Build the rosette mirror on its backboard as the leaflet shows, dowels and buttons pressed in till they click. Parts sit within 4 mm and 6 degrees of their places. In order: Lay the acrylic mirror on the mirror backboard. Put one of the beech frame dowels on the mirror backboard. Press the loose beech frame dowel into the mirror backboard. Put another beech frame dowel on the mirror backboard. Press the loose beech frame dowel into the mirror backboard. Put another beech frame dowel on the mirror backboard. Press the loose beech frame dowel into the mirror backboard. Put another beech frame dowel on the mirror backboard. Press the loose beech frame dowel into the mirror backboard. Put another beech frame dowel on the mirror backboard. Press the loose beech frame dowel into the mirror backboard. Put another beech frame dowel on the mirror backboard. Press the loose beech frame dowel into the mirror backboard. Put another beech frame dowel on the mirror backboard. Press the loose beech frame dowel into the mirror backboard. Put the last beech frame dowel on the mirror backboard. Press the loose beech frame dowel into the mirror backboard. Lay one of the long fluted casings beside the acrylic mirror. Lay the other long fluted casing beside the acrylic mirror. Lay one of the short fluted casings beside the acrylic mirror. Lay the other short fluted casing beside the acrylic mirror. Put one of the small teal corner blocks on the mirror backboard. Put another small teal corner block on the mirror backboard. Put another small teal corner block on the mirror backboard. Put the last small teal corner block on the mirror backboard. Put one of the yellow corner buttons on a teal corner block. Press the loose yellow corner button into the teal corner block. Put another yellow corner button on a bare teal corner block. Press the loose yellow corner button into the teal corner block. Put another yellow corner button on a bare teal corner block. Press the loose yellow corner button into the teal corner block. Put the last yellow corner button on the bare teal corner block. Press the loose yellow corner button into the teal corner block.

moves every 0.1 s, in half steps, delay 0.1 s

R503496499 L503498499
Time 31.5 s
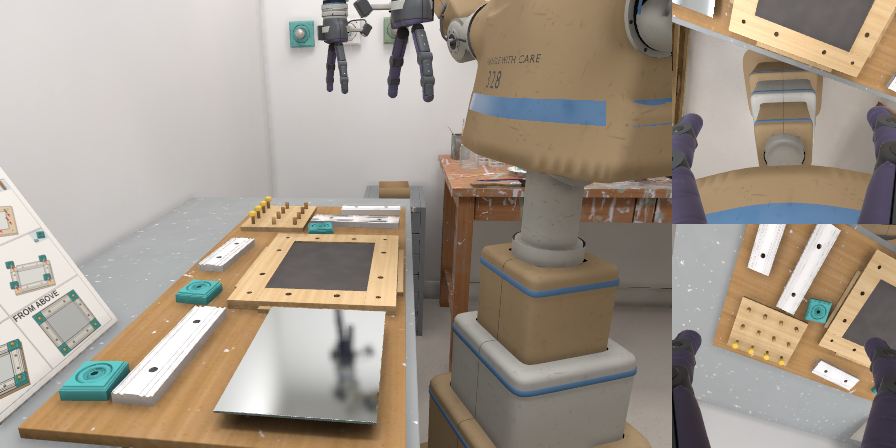C518 R500510539500600500523500403126t500426646i500574647e549430566 L528510446500600500477500597126t500575646i500426647e557434398

hold
R503498503497502501500
R503496511495504503500 L505498497
R500496521492506504500
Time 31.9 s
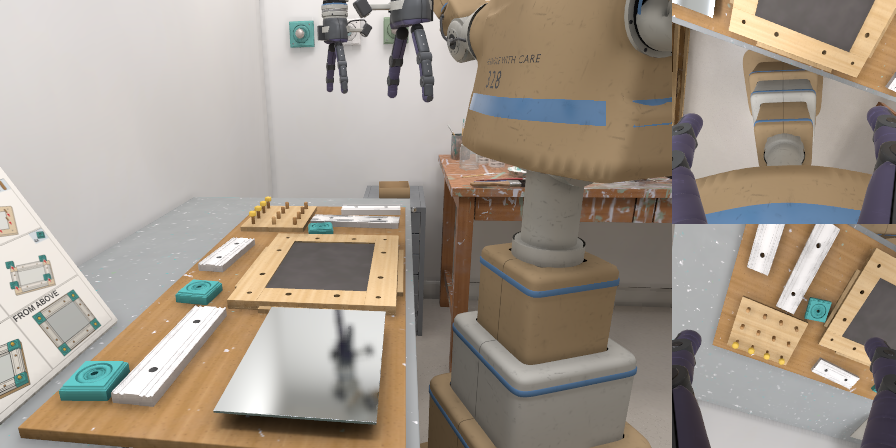C518 R500510540500600498522499402126t500426646i500574647e549431567 L528510446500600500477500597126t500575646i500426647e557434398

R500498527490508505500
R501500532485510508500e526522539
R500506535482510509500e530530545
R501512538479512508500e530544551
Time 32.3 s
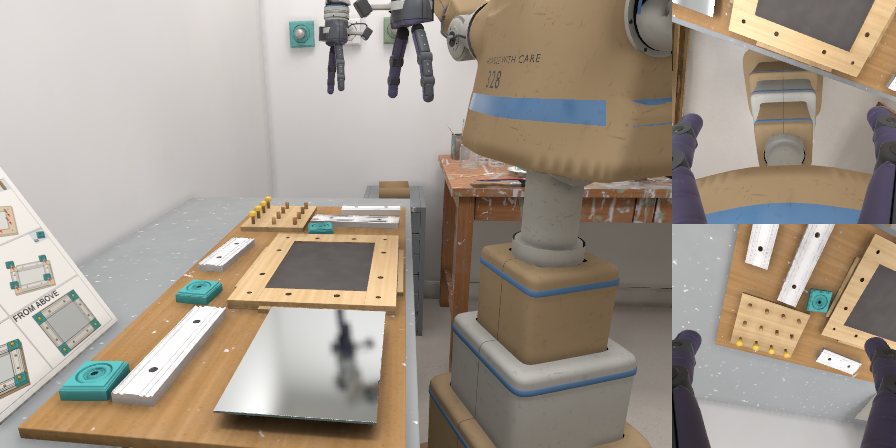C518 R499510547493599487515488402126t500426646i500574647e556437577 L528510446500600500477500597126t500575646i500426647e557434398

R502520534477510507500e527554554
R502530528475508507500e523566555
R502540515471506506500e517578553
R498550499469502507500
